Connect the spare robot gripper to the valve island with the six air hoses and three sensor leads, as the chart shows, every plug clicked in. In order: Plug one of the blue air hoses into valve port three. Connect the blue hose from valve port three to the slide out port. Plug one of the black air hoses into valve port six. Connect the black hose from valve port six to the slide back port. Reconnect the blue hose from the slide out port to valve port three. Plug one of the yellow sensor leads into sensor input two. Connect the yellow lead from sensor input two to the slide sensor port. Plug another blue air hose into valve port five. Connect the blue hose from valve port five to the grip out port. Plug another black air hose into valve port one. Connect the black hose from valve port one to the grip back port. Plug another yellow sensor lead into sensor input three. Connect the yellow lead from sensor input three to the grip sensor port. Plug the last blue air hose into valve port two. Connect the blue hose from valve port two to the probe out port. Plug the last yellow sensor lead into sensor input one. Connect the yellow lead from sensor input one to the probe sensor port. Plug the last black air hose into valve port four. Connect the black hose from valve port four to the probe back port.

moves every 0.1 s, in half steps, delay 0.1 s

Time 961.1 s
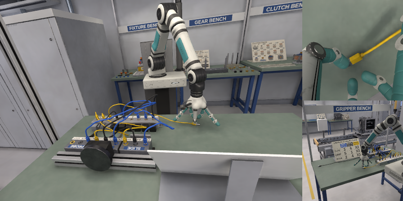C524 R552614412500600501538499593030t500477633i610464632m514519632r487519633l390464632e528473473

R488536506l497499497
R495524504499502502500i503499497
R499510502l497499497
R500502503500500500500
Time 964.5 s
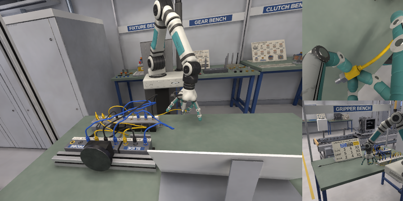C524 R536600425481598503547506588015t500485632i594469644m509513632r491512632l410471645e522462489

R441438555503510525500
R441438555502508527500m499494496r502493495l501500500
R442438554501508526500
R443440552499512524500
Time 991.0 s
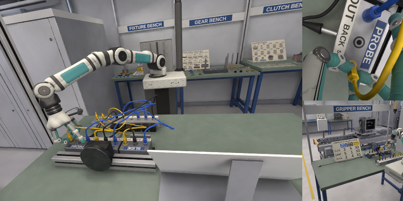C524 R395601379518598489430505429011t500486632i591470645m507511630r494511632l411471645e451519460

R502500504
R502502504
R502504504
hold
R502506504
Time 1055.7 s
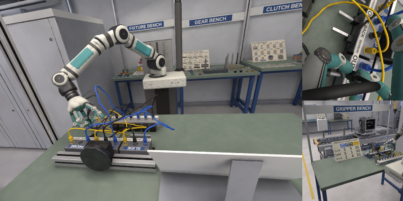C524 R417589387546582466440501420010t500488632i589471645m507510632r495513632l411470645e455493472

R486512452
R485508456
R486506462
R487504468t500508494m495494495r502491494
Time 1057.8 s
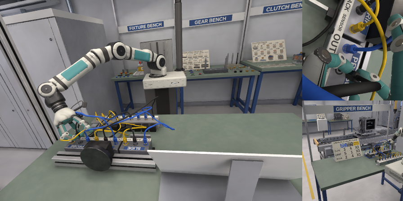C524 R409595375545582466438501421009t500487632i589471646m507509632r495512632l413465645e449512464

R513484502
R520482510
R524480521
R525480537
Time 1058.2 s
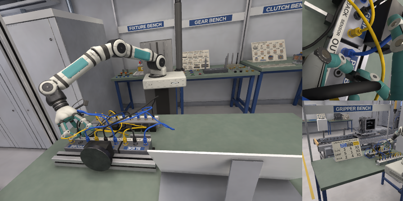C524 R412592376545582466439500421009t500488632i589471646m507509632r495512632l412468645e452505466

R524480551
R520476563
R515472569503498502500t500508495m496495496r502492495
R511464568507498508500
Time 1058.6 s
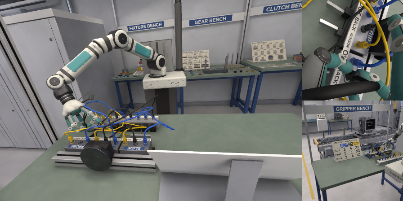C524 R416588387545582466439500421009t500487632i589471646m507509632r495512632l411470645e456492473

R507456563509500512500m495495495
R504444558514500518500t500509493i500500499m495494494r503490493
R503438550519500522500t500510492m494493493
R503434535518498523500t500511492m494492493r504489492
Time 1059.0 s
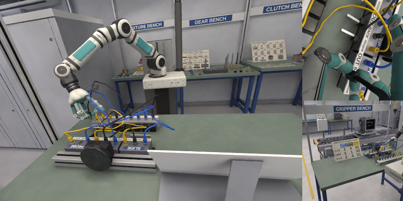C524 R417578400536589472439500420010t500488632i589471645m507509632r495513633l411471645e464479481

R503440522518498523500
R504454515515500516500
R503470510510500510500
R501484506t500508495i499500501m496495495r502491495
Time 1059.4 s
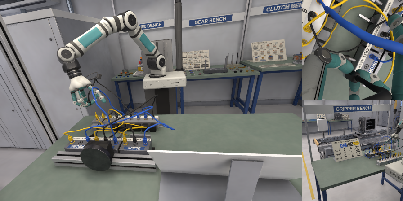C524 R417568405523596483440500420009t500488632i589471645m507509632r495513633l411471645e470473484

Ri500500501
hold
hold
hold
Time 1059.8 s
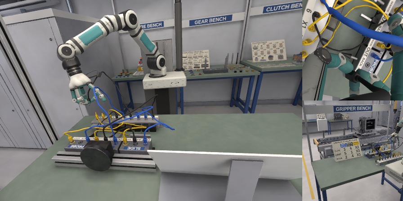C524 R417567405522596484440501420010t500488632i589471645m507510632r495513633l411471645e471473484

hold
R503498502
hold
hold
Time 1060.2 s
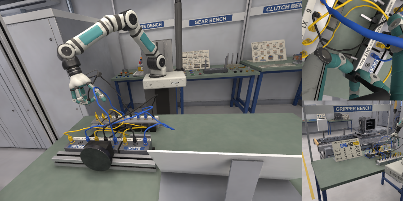C524 R417567405522596484440501420010t500488632i589471646m507510632r495513633l411471645e471473484

hold
hold
R501506498497500498500
R500516493493498492500
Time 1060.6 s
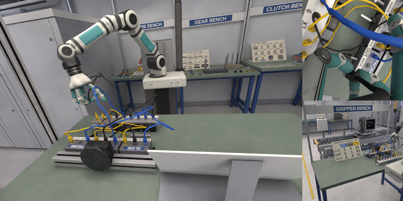C524 R417567405522596484440500420010t500488632i589471646m507510632r495513633l411471645e470473484

R500532483491496486500
R501544476487496480500
R504556468484496481500
R508562463486496482500i500500499r503491494
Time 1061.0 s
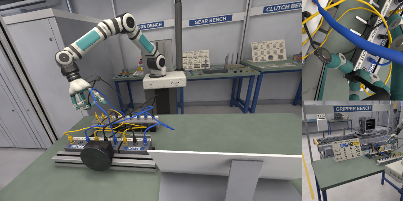C524 R418575400534591477442501418010t500488632i589471646m507510632r495513633l411471645e464480480

R507560458490498487500r502491494
R505554456493500492500t500509493m495494494r503491493
R499540454495500496500t500510493m495493494r504490493
R492530454497500498500t500509493m495494494r503490493
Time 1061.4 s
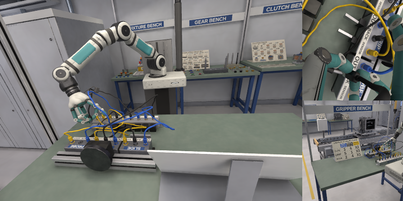C524 R419587390542586472443501418010t500488632i589471645m507510632r495513633l411471645e458491472

R488520453t500508495m496495495r502491495
R487512455
R486506459
R487504465
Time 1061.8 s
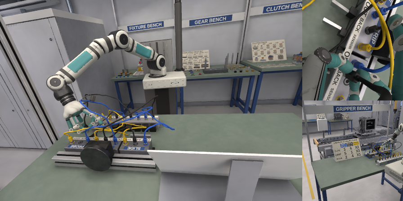C524 R416592380543586472444501417010t500488632i589471645m507510632r495513633l411471645e454502466

R487504470
R487504478
R484504488
R482502497t500509493m495494494r503491493
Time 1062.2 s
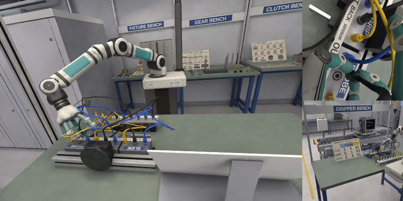C524 R413593374543586472443501418010t500487632i589471645m507510632r494513633l411471645e452509463

R482504504t500510492m495493493r504490492
R484508505t500511492m494492493r504489492
R489508504
R494506505
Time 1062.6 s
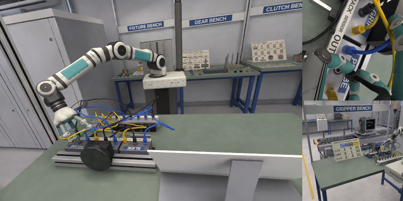C524 R409595374543586471443501418009t500488632i589471645m507509632r495513633l411471645e450513463

hold
hold
hold
R505508504499500502500
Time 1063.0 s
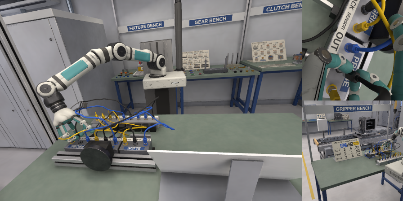C524 R408595375542586471443500418009t500488632i590471644m507509632r495513633l411471645e450513463

R506518505
R506518505499500502500t500510493i499500501m495494494r503490493
R503512502t500511492m495493493r504489492
R500506503498500499500m494492493
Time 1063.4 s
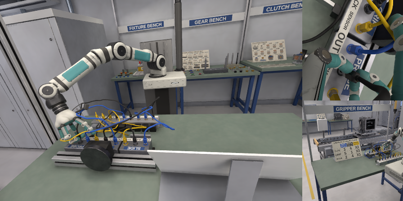C524 R409598375541586470443499418009t500488632i590471644m507509632r495513633l411471645e450512463

R499504504
R498504506
R498502506
R498502503500500497500
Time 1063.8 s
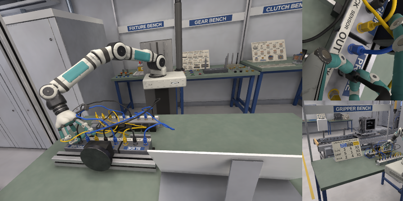C524 R409599375542586470443498418009t500488632i590471645m507509632r495513633l411471645e450513463

hold
hold
hold
hold
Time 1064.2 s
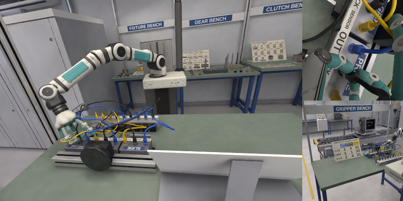C524 R408599375543585470443499418009t500488632i590471645m507508632r495513632l411471645e450513463

hold
hold
hold
R499502504
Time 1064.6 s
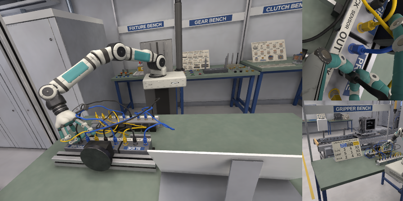C524 R408599375543585470443499418009t500488632i590471645m507508632r495513632l411471645e450513463

R496504505
R494504505502500501500
R492504507504500505500
R492504507504502505500
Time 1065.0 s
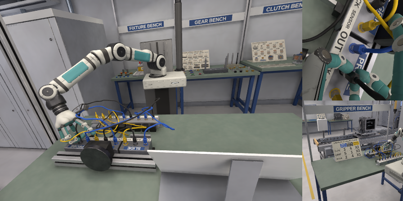C524 R408599376542586470444499417009t500488632i590471645m507508632r496513632l411471645e450513463

R492504507504502505500
R494504505505500506500
hold
hold
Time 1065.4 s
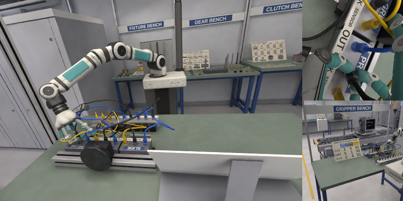C524 R407599376538588473444499417008t500488632i590471645m507507631r496513632l411471645e451512463

hold
R495506504t500512491r503488492
R495510504m493494493
R495512504
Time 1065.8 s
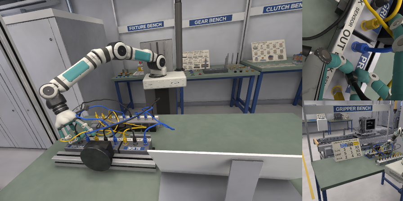C524 R407599376538588473444499417008t500488632i590471645m507507631r497513632l411471645e450513463

R495514504
R495518504
R496520502
R496520502
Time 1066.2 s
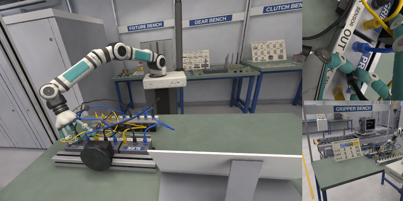C524 R407600377538588473443499418008t500488632i591471644m508506630r498513631l411471645e450513463

R496520502
hold
R496520502
hold
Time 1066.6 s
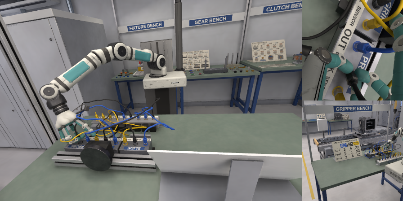C524 R407600377538588473443499418008t500487632i591471644m508506630r498513631l411471645e450513463

hold
hold
R497516500
R501514498
R502514497
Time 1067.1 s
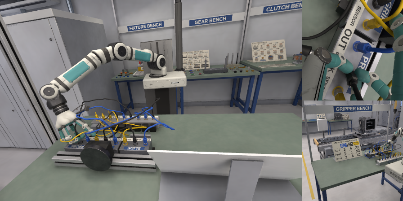C524 R407600376538588473443499418008t500487632i591471644m508506630r498513631l411471645e450513463

R502514497
hold
R500516497
hold
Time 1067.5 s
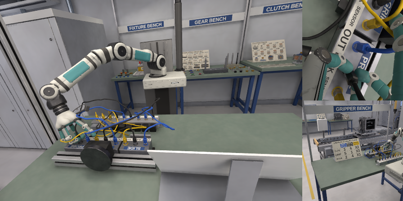C524 R407600376538588473443499418008t500487632i591471644m508506630r498512631l411471645e450513463

R501514498
hold
hold
hold
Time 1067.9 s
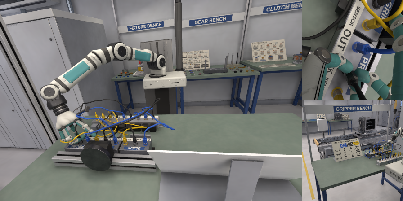C524 R408601376538588473443499418008t500487632i591471644m508506630r497512631l411471645e451513463

R501514498t500516488i498500501m491493492r504486491
R502516497t500516487r504486490
R502518497
R502522497
R501524498
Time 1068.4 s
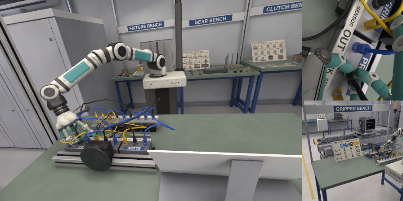C524 R408601376538588473443499418007t500487632i591471644m508505630r498512631l411471645e451513462

R501524498
hold
hold
hold
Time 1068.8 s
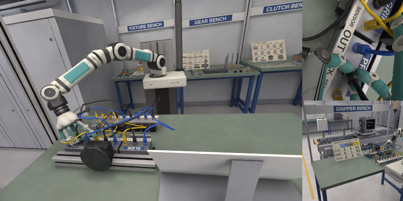C524 R408601376538588473443499418007t500487632i591471644m508505629r498512630l411471645e451513462

hold
R500524497t500518485m490491490r505485489
Rt500519484m489490489r506483488
R498526496
R498528496t500520483r506483488
R498530496
R498532496
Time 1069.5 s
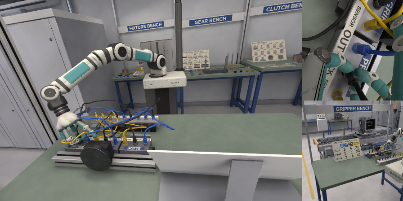C524 R408602376538588473443499418006t500487632i591471644m508504629r498511630l411471645e450514462

hold
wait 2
R498532496
R498534496
R498536496
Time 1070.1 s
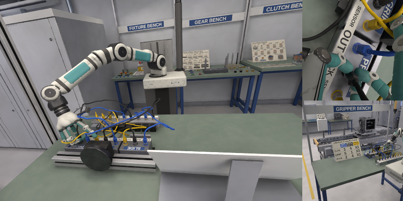C524 R408602376538589473443499418006t500487631i591471644m508504629r499511629l411471645e450514462

R498538496
hold
hold
hold
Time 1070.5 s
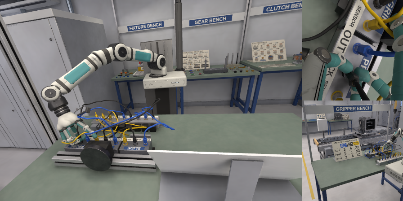C524 R408602376538589473443499418006t500487632i591471644m509503628r499511628l411471645e450515462

hold
R498526496
R498520496
R498512496
R498508496
